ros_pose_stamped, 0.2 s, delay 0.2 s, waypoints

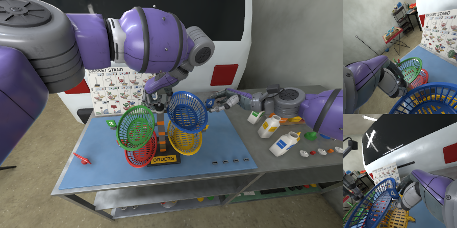R 498 -201 1067, 1 86 -50, 100 0 1, 24, tips 15 27 125, 24 66 125, 6 66 125, -10 40 66. L 494 -3 1093, 0 0 -100, -9 -100 0, 26, tips 15 -23 124, 24 -63 126, 6 -66 126, -10 -40 66. Base. Head -6 44. Camera 136 -9 1387, 72 -8 -69, -11 -99 0
right_pose: {position: {x: 0.4980, y: -0.2008, z: 1.0673}, orientation: {x: -0.613, y: -0.612, z: -0.356, w: 0.350}}
right_gripper: {position: 0.0238}
right_thumb: {thumb_x: 0.0146, thumb_y: 0.0272, thumb_z: 0.1248}
right_index: {index_x: 0.0241, index_y: 0.0659, index_z: 0.1251}
right_middle: {middle_x: 0.0061, middle_y: 0.0661, middle_z: 0.1253}
right_ring: {ring_x: -0.0099, ring_y: 0.0403, ring_z: 0.0656}
left_pose: {position: {x: 0.4944, y: -0.0028, z: 1.0931}, orientation: {x: 0.999, y: -0.045, z: -0.001, w: 0.000}}
left_gripper: {position: 0.0262}
left_thumb: {thumb_x: 0.0154, thumb_y: -0.0234, thumb_z: 0.1244}
left_index: {index_x: 0.0238, index_y: -0.0631, index_z: 0.1257}
left_middle: {middle_x: 0.0062, middle_y: -0.0660, middle_z: 0.1256}
left_ring: {ring_x: -0.0098, ring_y: -0.0400, ring_z: 0.0658}
base: {forward: 0.0000, left: 0.0000, turn_left: 0.000}
head: {pan: -0.108, tilt: 0.760}

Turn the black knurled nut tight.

right_pose: {position: {x: 0.4981, y: -0.2009, z: 1.0672}, orientation: {x: -0.615, y: -0.612, z: -0.350, w: 0.351}}
right_gripper: {position: 0.0235}
right_thumb: {thumb_x: 0.0147, thumb_y: 0.0270, thumb_z: 0.1238}
right_middle: {middle_x: 0.0061, middle_y: 0.0654, middle_z: 0.1253}
right_ring: {ring_x: -0.0099, ring_y: 0.0407, ring_z: 0.0648}
left_pose: {position: {x: 0.4944, y: -0.0036, z: 1.0937}, orientation: {x: 0.963, y: -0.271, z: -0.001, w: 0.000}}
left_gripper: {position: 0.0096}
left_thumb: {thumb_x: 0.0155, thumb_y: -0.0358, thumb_z: 0.1220}
left_index: {index_x: 0.0224, index_y: -0.0562, index_z: 0.1234}
left_middle: {middle_x: 0.0062, middle_y: -0.0590, middle_z: 0.1232}
left_ring: {ring_x: -0.0098, ring_y: -0.0401, ring_z: 0.0605}
base: {forward: 0.0002, left: -0.0002, turn_left: 0.000}
head: {pan: -0.110, tilt: 0.760}
